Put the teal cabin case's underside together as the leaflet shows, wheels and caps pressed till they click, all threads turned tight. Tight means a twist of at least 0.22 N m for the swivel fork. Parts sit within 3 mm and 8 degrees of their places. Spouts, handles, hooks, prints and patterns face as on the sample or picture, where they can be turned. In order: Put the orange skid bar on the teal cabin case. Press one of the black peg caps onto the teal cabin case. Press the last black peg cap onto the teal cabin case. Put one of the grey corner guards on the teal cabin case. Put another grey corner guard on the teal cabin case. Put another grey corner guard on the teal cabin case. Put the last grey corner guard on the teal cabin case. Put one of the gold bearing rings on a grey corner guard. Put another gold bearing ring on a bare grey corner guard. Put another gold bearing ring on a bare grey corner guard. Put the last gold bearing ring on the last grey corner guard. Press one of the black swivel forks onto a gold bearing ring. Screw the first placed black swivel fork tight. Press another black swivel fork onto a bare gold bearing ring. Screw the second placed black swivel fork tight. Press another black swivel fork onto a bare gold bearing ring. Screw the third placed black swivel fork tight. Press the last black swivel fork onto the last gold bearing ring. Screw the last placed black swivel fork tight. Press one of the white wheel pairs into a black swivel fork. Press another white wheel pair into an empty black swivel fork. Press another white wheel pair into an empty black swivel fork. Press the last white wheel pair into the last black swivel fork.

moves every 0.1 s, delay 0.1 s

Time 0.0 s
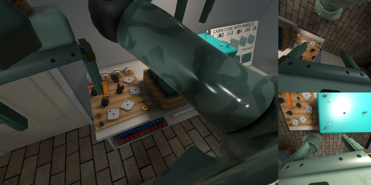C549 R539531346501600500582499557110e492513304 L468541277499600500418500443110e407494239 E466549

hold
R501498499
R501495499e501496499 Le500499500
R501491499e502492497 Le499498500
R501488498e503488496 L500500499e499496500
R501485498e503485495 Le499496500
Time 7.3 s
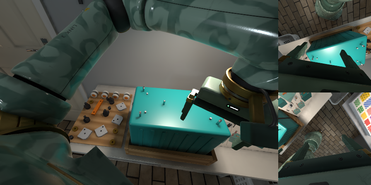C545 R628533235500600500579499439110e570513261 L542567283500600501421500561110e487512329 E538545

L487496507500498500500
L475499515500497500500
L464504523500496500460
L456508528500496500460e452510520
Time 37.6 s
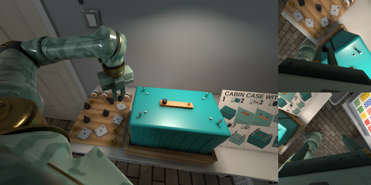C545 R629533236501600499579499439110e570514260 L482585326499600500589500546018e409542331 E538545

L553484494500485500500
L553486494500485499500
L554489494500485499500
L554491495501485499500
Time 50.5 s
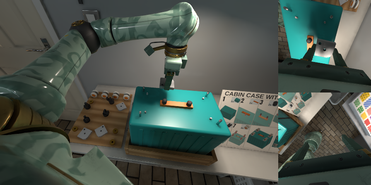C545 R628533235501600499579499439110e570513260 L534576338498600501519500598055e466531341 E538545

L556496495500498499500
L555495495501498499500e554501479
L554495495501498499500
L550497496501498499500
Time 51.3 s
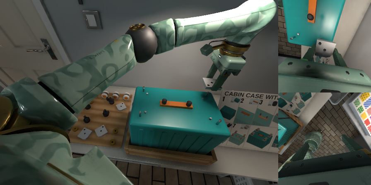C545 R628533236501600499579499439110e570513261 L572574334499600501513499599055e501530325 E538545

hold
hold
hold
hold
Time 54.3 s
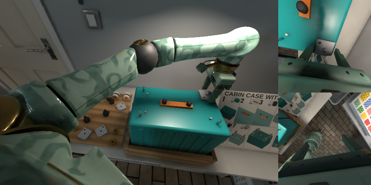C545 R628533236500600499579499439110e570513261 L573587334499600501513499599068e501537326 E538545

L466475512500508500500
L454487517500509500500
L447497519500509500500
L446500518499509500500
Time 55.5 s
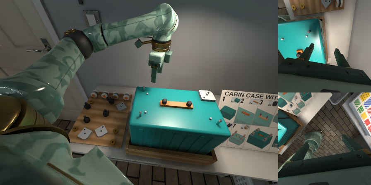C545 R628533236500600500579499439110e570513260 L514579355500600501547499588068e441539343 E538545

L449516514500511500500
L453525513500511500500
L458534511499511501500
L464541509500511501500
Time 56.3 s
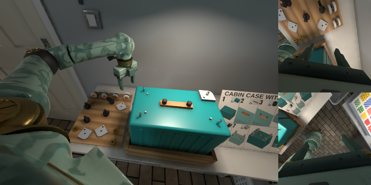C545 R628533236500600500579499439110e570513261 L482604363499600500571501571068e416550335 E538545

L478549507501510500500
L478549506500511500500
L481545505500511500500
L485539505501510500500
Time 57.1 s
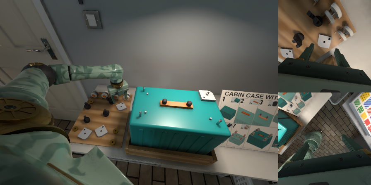C545 R628533235501600500579499439110e570513260 L468638367499600499587502549068e411560330 E538545

L500499500
hold
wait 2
L500504500
L500511500
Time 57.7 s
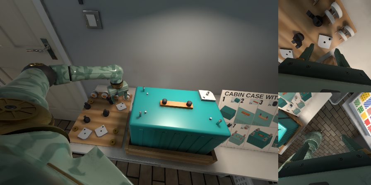C545 R628533236501600499579499439110e570513261 L468638367499600500587501549068e412560330 E538545

L500520500
L500526499
L500528499
L500526500
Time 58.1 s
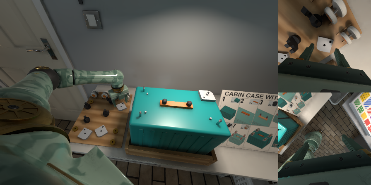C545 R628533236501600499579499439110e570513261 L468648367498600499587502549068e414565330 E538545

L500518500
L500510499
L500504499501500500500
hold
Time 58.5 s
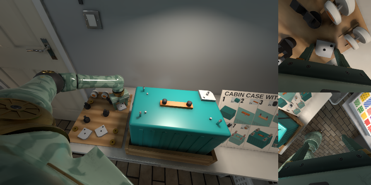C545 R628533236501600500579499439110e570513260 L468654367498600499587502549068e416567329 E538545

hold
L499499500500500500460
L499499500500500500460
L500499500500500500460
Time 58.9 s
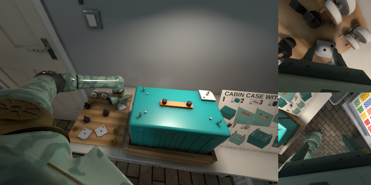C545 R628533236501600499579499439110e570513261 L468654367498600500587501549054e416567329 E538545

L500499500500500500490
L500499500500500500490
L500499500500500500490
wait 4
L500492499
L500484499500501500500
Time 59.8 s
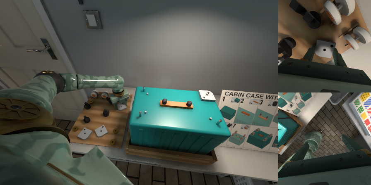C545 R628533235501600499579499439110e570513260 L468653367498600500587501549054e416567329 E538545

L500473499500508500500
L501466499500515500500
L501463499500519500500
L502465498500519500500
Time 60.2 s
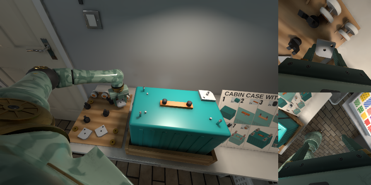C545 R628533236501600499579499439110e570513261 L469640367499600500594501533054e412561329 E538545

L503466498500519500500
L503466498499520500500
L503466497499520500500
L503467497500519500500
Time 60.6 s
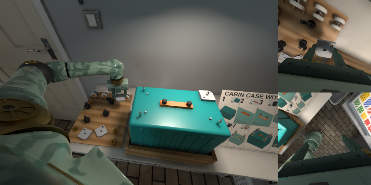C545 R628533236501600499579499439110e570513260 L470626366499600500600501505054e410556330 E538545

L504467496500519500500
L505466496500520500500
L505466496500520500500
L505466496500519500500
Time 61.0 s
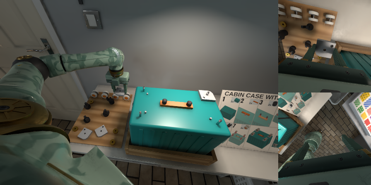C545 R628533236501600499579499439110e570513261 L472612365499600501597501477054e409552330 E538545

L506467495499519501500
L508468494499519501500
L510469493500520500500
L510470492500520500500
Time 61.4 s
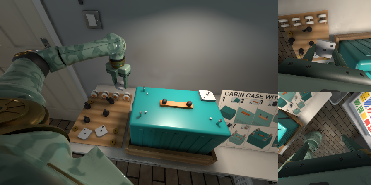C545 R628533236501600499579499439110e570513260 L475599363499600500587501451054e411550332 E538545

L511471491500519500500
L514474490500519500500
L515476490500519500500
L516478489500519500500
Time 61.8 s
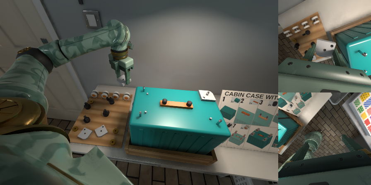C545 R628533236501600499579499439110e570513261 L481588359499600501570501428054e415548334 E538545

L517479488500520500500
L518481487499520500500
L519483486499519500500
L520485485500519500500
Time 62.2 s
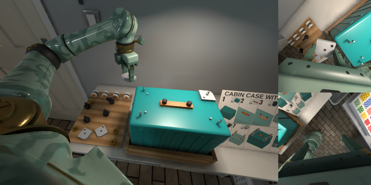C545 R628533236501600499579499439110e570513261 L488580355499600500550501413054e420546337 E538545

L521487485500519500500
L521489485500519500500e519490507
L520491485500519500500e517490506
L520492486500520499500e516491505
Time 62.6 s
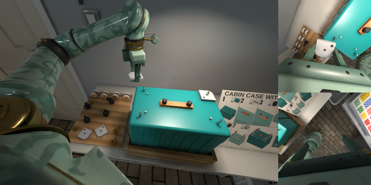C545 R628533235501600499579499439110e570513260 L496575349499600501524501403054e428543340 E538545

L518495486500520500500e515493504
L516497488500519500500
L511500491500516500500
L507503495499512500500
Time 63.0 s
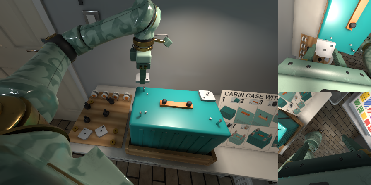C545 R629533236501600499579499439110e570514261 L504574343499600501494501400054e436541342 E538545

L503503498499507499500e501501500
hold
hold
hold
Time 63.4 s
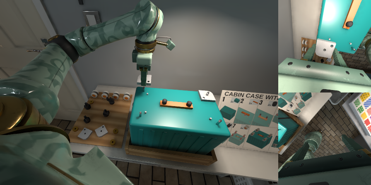C545 R629534236501600499579499439110e570514261 L505575343500600500487500401054e436542342 E538545

L500499499
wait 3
L500506500
L499513500
L499519500
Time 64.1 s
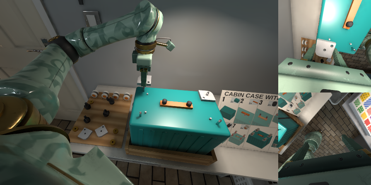C545 R629534236500600500579499439110e570514261 L505578343499600500488500401054e436543342 E538545

L499520499501500500500
L499517499
L500512499
L500513500
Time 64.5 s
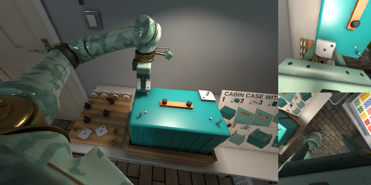C545 R629534236500600500579499439110e570514261 L505585343499600501488501401054e435548341 E538545

L500516500
L499515500
L499510499
L500505499
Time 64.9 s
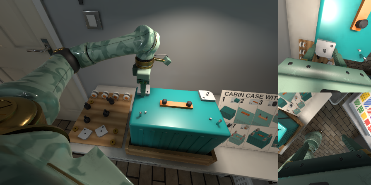C545 R629534236500600499579499439110e570514261 L505591343499600501488500401054e434552341 E538545

hold
hold
L500499500500500500513
hold
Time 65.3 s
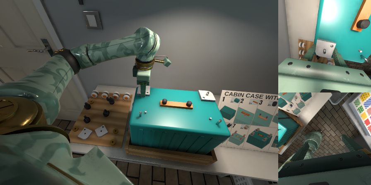C545 R629534236501600500579499439110e570514261 L505591343499600500488500401066e435552341 E538545

hold
hold
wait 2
L500493499
L498485499
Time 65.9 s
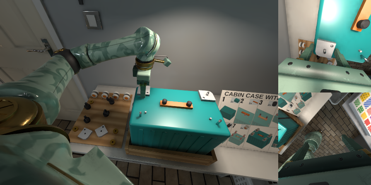C545 R629534236501600499579499439110e570514261 L505590343499600500488500401067e435552341 E538545

L488477497500496500500
L475476496500492500500
L460489493500489500500
L451506490500488500500
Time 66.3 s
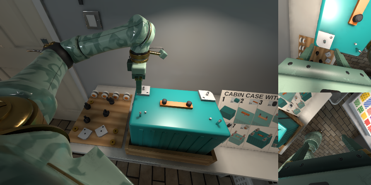C545 R629534236500600500579499439110e570514261 L498582342500600501495501400067e430546340 E538545

L450522488499487500500
L454530487499487501500
L460537486500487501500
L465542485500486500500
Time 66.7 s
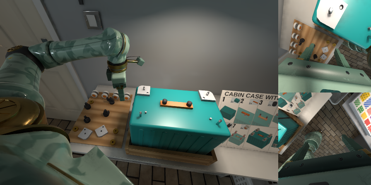C545 R629534236500600499579499439110e570514261 L477594336499600501516501401067e405545328 E538545

L467544485500486500500
L468543486500487500500
L467543486500487500500
L466543486500487500500
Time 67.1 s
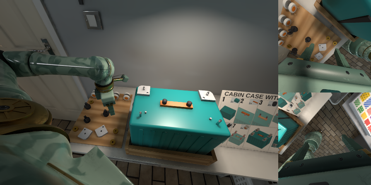C545 R629534236500600500579499439110e570514261 L465611331499600501532501405067e396543321 E538545

L465542486500487500500
L466541487500487500500
L471538489500488500500
L478534492500489500500
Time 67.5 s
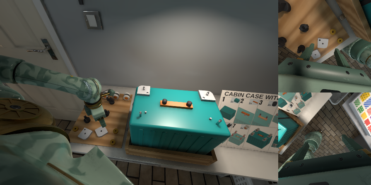C545 R629534236500600500579499439110e570514261 L449630325499600500551501414067e389537313 E538545

L486524495500492500500
L494514497500496500500
L499506499
hold
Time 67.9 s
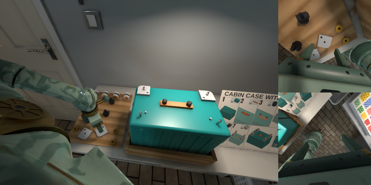C545 R629534236501600500579499439110e570514261 L445638323499600500557501418067e389538313 E538545

hold
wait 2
L500504500
L500511500
L500520499
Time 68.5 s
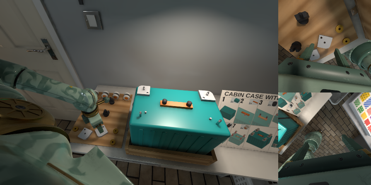C545 R629534236501600500579499439110e570514261 L445640323499600500557501418067e390539314 E538545

L499527500
L500529500
L500526499
L500518500
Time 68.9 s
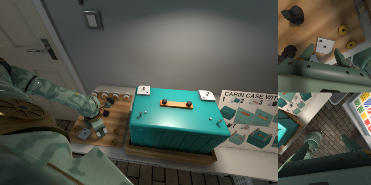C545 R629534236501600500579499439110e570514261 L445651323499600500557501418067e393547317 E538545

L499510500
L500504500
hold
hold
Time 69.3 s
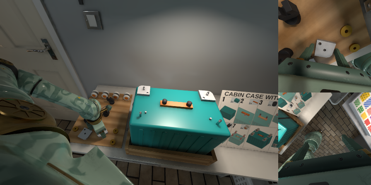C545 R629534236501600500579499439110e570514261 L445654323499600500557501418067e394549318 E538545

L500499500500500500460
L500499500500500500460
L500499500500500500460
L499500499500500500490
L499500499500500500490
L500500500500500500490
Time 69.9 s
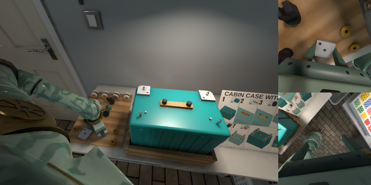C545 R629534236501600499579499439110e570514261 L445654323499600500557501418055e394548318 E538545

L500499500
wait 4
L500493500
L501484500
L504469500500502500500
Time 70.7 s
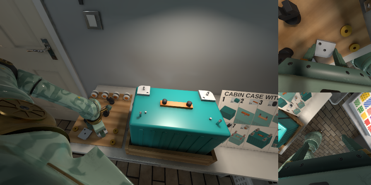C545 R629534236501600499579499439110e570514261 L445652323499600500557501418055e393547317 E538545

L509458500500505500500
L515452501500508500500
L521450502500511500500
L525450502500513500500
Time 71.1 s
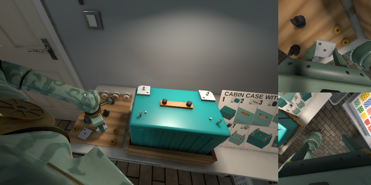C545 R629534236501600499579499439110e570514261 L450635324499600500550501414055e391539315 E538545

L527451502500514500500
L527451502500513500500
L527451502499513500500
L527451500499513500500
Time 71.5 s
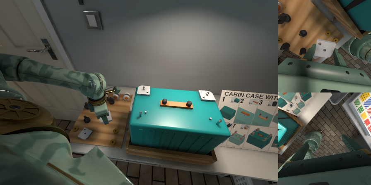C545 R629534236501600499579499439110e570514261 L459617325499600501535501406055e392539316 E538545

L527451498500512500500
L527452494500512500500e524511523
L529453490500512500500e532508528
L532457485500512500500
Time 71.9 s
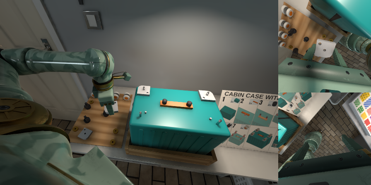C545 R629533236501600499579499439110e570514261 L472594324500600501516501401055e402543326 E538545

L535462481499512500500
L540467477499512500500
L543473476500511500500
L541480478500509500500
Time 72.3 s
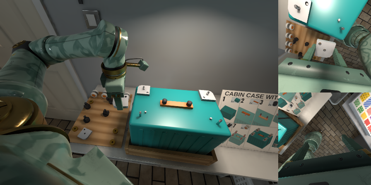C545 R628533235501600499579499439110e570513260 L485580317500600500502500400055e418543336 E538545

L536486482500508500500
L524493487499506500500
L513498492499504500500
L505500497500503499500
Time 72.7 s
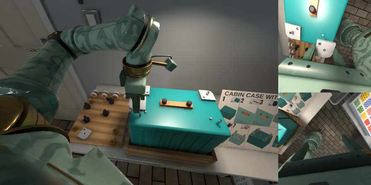C545 R628533235501600499579499439110e570513260 L500574309499600500489500401055e440539343 E538545

hold
hold
L500500499
hold
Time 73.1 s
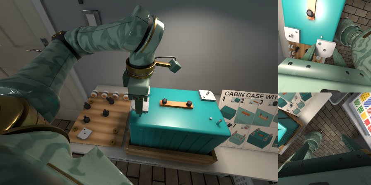C545 R628533235501600499579499439110e570513260 L501574309500600501487501401055e441539343 E538545

hold
hold
L499506500
L500513500
L500519500
